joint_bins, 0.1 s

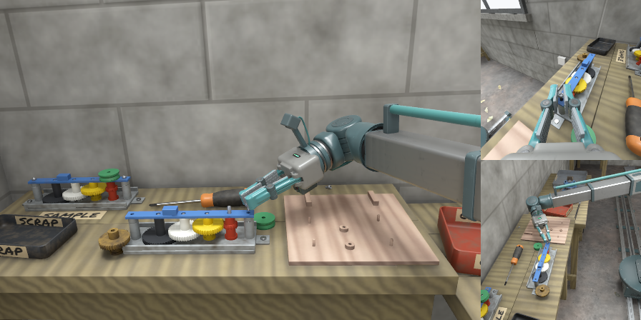R joints -20 84 194 194 71 -99 80, 726 477 78, -50 81 -30, 85 52 0, 9. Torso joints 634. Base. Camera 104 440 381, 93 8 -35, 7 -100 -5

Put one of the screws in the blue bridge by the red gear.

128 128 128 128 128 128 128 18 128 128 128 128
